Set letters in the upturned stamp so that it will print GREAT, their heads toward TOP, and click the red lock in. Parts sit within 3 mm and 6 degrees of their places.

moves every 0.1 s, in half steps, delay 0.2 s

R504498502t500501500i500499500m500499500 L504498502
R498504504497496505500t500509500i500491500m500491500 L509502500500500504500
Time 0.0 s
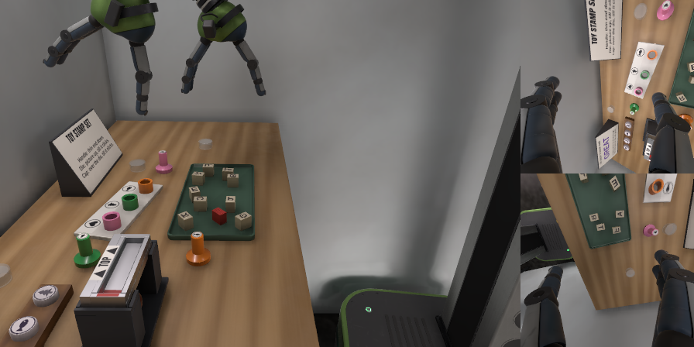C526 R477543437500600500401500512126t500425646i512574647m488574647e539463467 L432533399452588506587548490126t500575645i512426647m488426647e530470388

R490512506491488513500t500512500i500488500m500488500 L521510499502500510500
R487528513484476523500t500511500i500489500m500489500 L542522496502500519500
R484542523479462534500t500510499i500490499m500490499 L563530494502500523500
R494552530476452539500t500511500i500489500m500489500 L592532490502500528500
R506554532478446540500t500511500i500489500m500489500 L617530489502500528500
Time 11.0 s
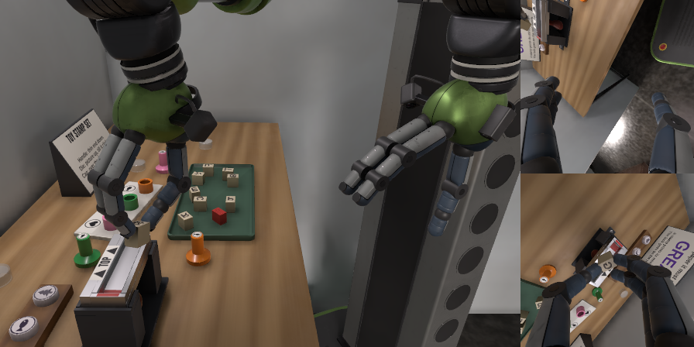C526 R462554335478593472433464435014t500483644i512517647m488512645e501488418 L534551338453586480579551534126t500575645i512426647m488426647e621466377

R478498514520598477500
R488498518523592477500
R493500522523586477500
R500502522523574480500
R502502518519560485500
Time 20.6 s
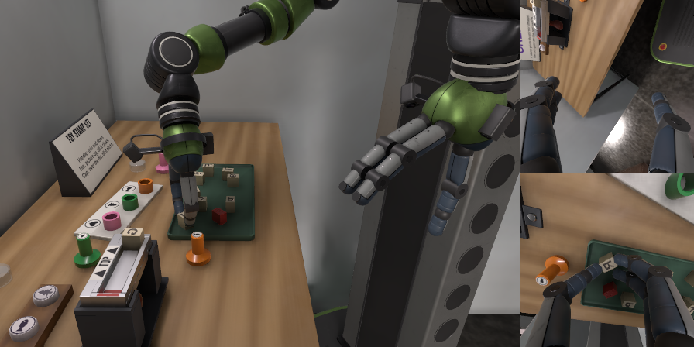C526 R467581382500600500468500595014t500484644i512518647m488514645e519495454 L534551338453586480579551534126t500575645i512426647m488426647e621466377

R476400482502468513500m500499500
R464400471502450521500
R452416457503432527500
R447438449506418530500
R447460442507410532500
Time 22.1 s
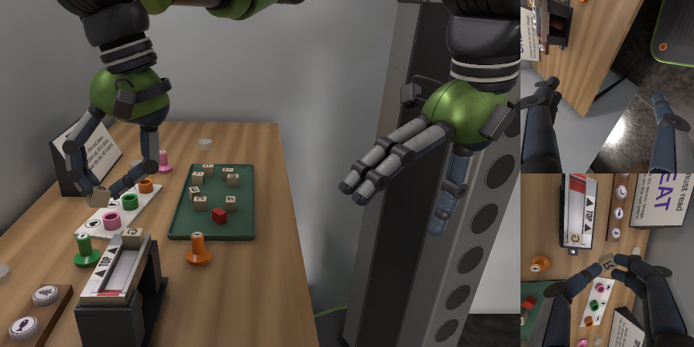C526 R447554353466591475414459470014t500484645i512517647m488512645e501492431 L534551338453586480579551534126t500575645i512426647m488426647e621466377

R508498458518402517500
R513498462520402515500
R517498467522402514500
R519498471523402513500
R520498477525404512500
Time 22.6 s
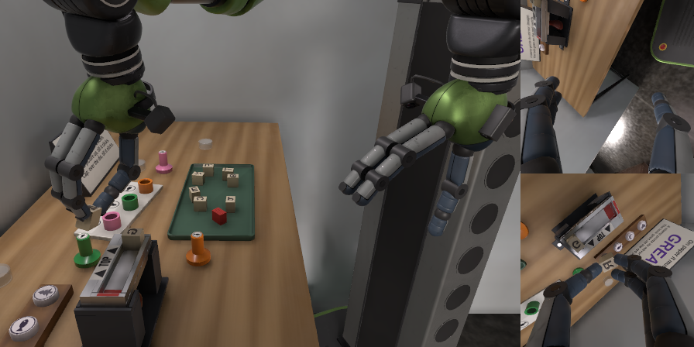C526 R448554342476591465464458417014t500484645i512517647m488512645e498489421 L534551338453586480579551534126t500575645i512426647m488426647e621466377

R521498481525404512500
R523498487527404511500
R522500493530404509500
R521500498533406509500
R517502503532410508500
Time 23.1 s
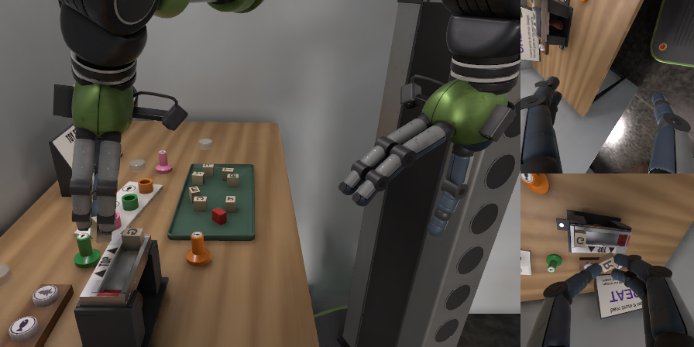C526 R452554337492595471534475409014t500484645i512517647m488512645e499486415 L534551338453586480579551534126t500575645i512426647m488426647e621466377

R513504508531416506500
R508504509527428504500
R507506510522442504500
R503506508517460503500
R503508508511474502500
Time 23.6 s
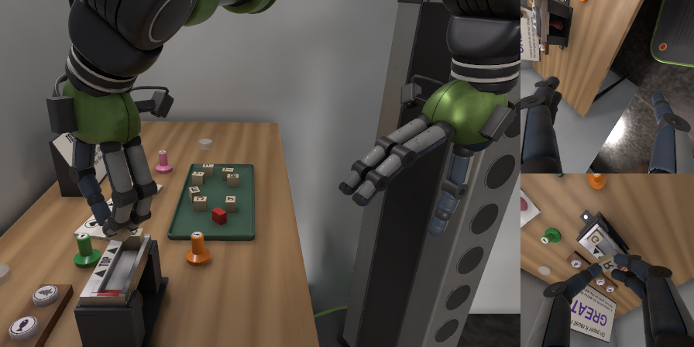C526 R456555337500600491585495447014t500484645i512517647m488512645e501486412 L534551338453586480579551534126t500575645i512426647m488426647e621466377

R502506503506484501500
R502506503
R501504502500496500500
hold
hold
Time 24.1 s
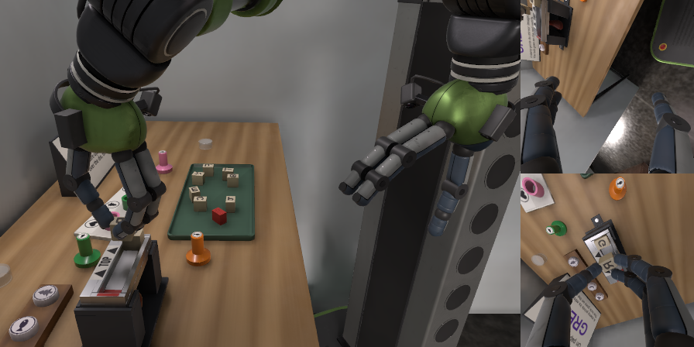C526 R456557338500600500594500466014t500484645i512517647m488512645e502486412 L534551338453586480579551534126t500575645i512426647m488426647e621466377

R499500503
hold
hold
hold
Ri500492498
R502498503
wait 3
R501502504501506497500
R500508507500510493500
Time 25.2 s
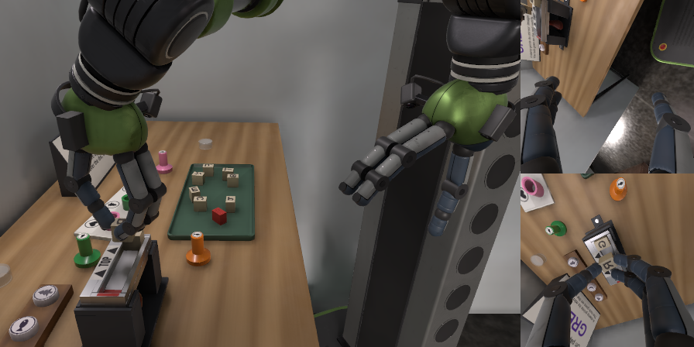C526 R456557338500600500594500466014t500484645i512517647m488512645e502486412 L534551338453586480579551534126t500575645i512426647m488426647e621466377

R500518507500510493500
R500526507
R501524504
R501520504
R499514506
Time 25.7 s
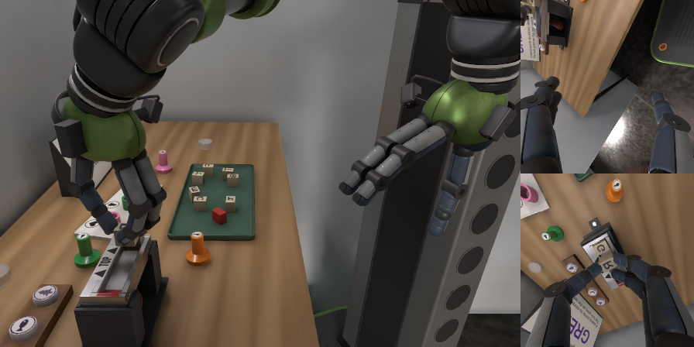C526 R456560339503600500592497462014t500484645i512517647m488512645e501485411 L534551338453586480579551534126t500575645i512426647m488426647e621466377

R500512507
R500510507
R502510506
R501508504
hold
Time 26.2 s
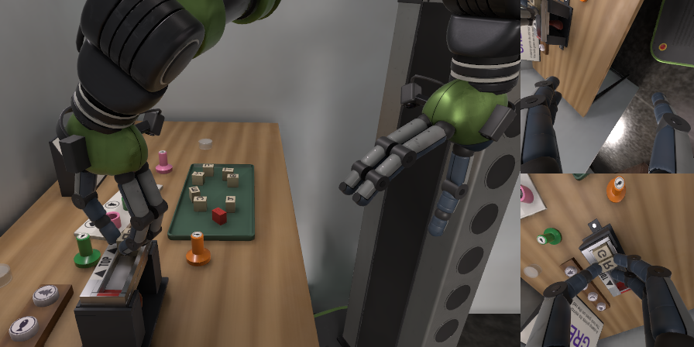C526 R456564340503600500592497462014t500484645i512517647m488512645e501485411 L534551338453586480579551534126t500575645i512426647m488426647e621466377

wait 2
Rt500502500i500496499
Rt500501500i500499500
Rt500498500i500502500m500502500
Rt500497500i500503500m500503500
Rt500496500i500504500m500505500
